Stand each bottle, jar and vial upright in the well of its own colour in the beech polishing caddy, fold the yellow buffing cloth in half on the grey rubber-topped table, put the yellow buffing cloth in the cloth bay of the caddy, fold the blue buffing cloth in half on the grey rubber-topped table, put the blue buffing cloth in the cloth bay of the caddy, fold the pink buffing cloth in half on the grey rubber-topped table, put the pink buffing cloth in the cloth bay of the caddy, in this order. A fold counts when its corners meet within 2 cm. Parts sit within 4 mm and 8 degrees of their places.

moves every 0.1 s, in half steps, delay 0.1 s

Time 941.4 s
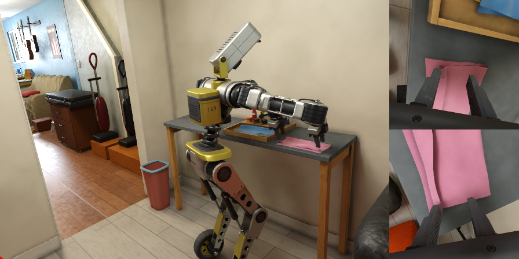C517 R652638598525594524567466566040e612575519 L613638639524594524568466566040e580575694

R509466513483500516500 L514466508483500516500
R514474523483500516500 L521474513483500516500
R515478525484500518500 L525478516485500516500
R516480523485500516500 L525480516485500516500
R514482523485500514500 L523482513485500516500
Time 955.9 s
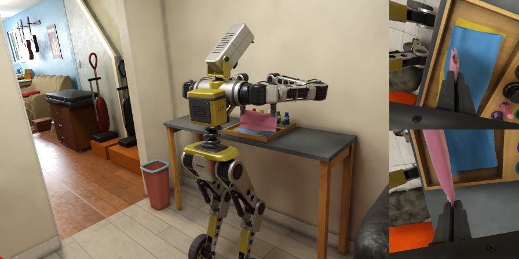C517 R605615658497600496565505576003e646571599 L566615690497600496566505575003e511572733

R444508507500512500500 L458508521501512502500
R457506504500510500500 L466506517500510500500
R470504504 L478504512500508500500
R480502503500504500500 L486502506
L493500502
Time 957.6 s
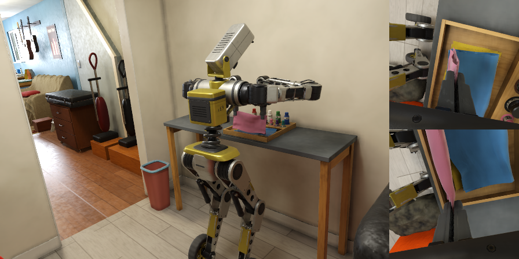C517 R593618661496600496571505570003e643573610 L558618697496600496572505570003e498573735

R513528514 L513526514499500502500
R514526515 L513524512499502502500
R516524515498500501500 L516524515498502501500
R516526515 L518526518498500501500
R518528518498500501500 L517526520
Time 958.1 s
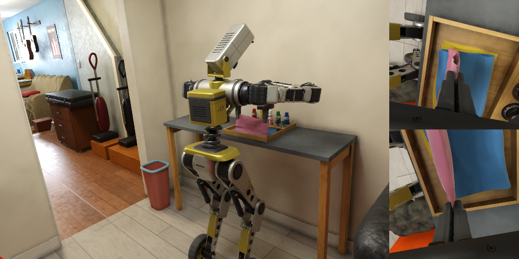C517 R597625665494600494571508570003e643576610 L562625701494600494571508570003e500577735

R520528518 L518526518499500502500
R520528518499500502500 L520528518
R519528520499502502500 L519528520498500501500
R519528520498502501500 L517528520498500501500
R518528518498500501500 L518528518498500501500
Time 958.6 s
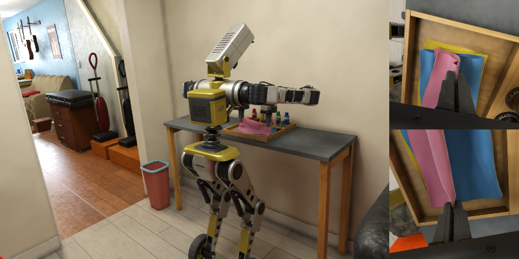C517 R602633670492599493571511570003e642580611 L567633706492599493571511570003e503580734

R518526516499500502500 L518526516
R516524515499500502500 L516524515499500502500
R514522515498500501500 L514522515499500502500
R513520512498500501500 L513518514498502501500
R509516511 L509516511498500501500
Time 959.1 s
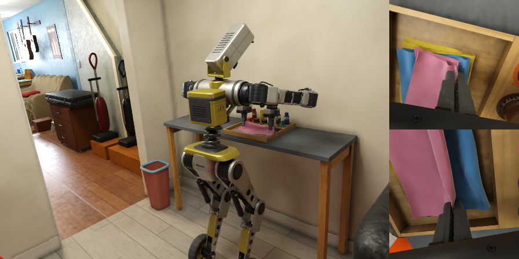C517 R607640675491599490571513570003e640583614 L572640711491599491570513570003e507583733

R508512509499500502500 L507512506498500501500
R505508506 L505508504499500502500
R503504503498502501500 L503504503499500502500
hold
R500500500500500500500
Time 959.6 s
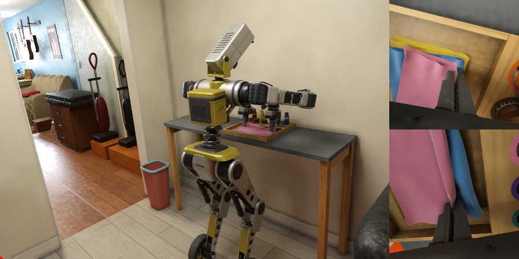C517 R609643677489599489570515569003e639584615 L574643713489599489570515569003e509584732

hold
hold
R501498502506500495511 L501498502506500495511
R505496506511500491521e506488493 L505496506511500491521
R507494506512500489500 L507494506512500489500
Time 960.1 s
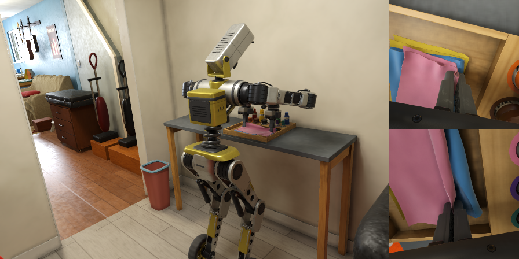C517 R609643677491599491571513570014e639584614 L574642713490599491571513570013e508584732

R508492507509500490506 L508494507510500488506
R507490506509500492500 L508492509507500492500
R505490506506500493500 L505488506506500493500
R503486503503500497500 L503484503
R500480500501500498500 L500480500
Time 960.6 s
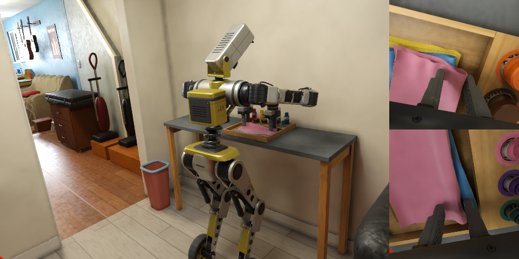C517 R611641679499600499571501570030e641581613 L576640715499600500571501570030e506582733

R499466498 L498466499
R495454496 L495454496
R483452487 L484454485
R471460477 L470462475
R465470469 L463470470
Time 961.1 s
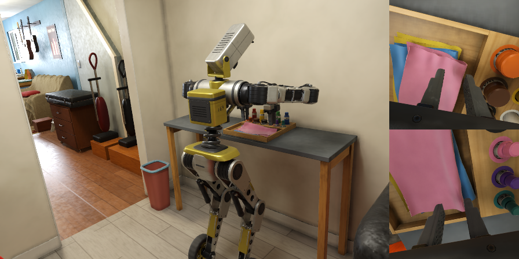C517 R609631677500600500571500570030e641577613 L574630713500600500571500570030e505578734

R465476471 L465478471
R471484477 L473486478
R481490486 L483492487
R492496493 L492496493
hold
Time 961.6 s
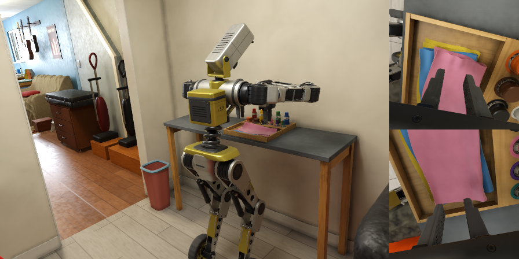C517 R601625671500600500571500570030e642575612 L566625707500600500571500570030e500576735

hold
hold
R506508508500500500494 L509508505500500500494
R513516518500500500480 L519518512500500500480
R521528529 L530528519
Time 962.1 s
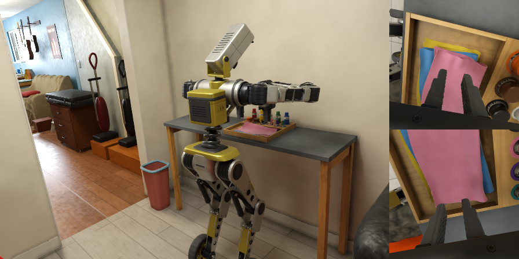C517 R602626672500600500571500570011e642575612 L567626707500600500571500570010e500576735

R527536537500500500490 L538536526500500500491
R527544537 L538542526
R522546531 L533546522
R515540519e496508505 L521540514
R508530509e497508503 L508530507
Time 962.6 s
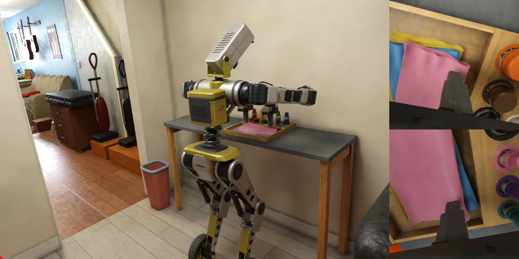C517 R608637681500600499571501570000e640580616 L576637713499600500571501570000e506581733

R503520505e498510499 L503522503
R503516505e498508501 L503516503
R505514504e501502498 L505514504
R503514503e498506501 L505514506
R503514503e498508499 L501514502
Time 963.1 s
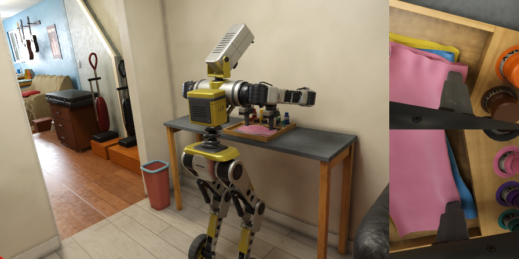C517 R610642682500600500571500570000e639582616 L577642715500600500571500570000e508583732

R501514502e498508501 L500514500
Re501502498
hold
hold
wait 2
R500490500 L499490502
